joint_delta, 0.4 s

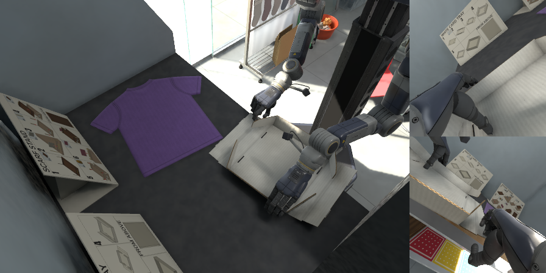R joints -20 -40 -9 111 -73 -25 77, 339 -123 753, 46 2 -89, 89 4 46, 29, tips 16 17 107, 16 77 108, 6 44 74, -10 40 66, -21 39 59. L joints 10 8 -21 94 -13 -52 20, 548 164 786, 24 2 -97, -97 -8 -25, 96, tips 14 14 122, 21 -104 125, 4 -106 125, -12 -107 122, -28 -103 103. Torso joints 559. Base. Camera 970 356 1738, -34 -47 -82, -77 64 -4

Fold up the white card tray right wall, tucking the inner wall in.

R492515506497531499472499t500500500i500500500m500500500l500500500 L500492500504492511503500t502492502i500499499m500500500r500500500l500499500
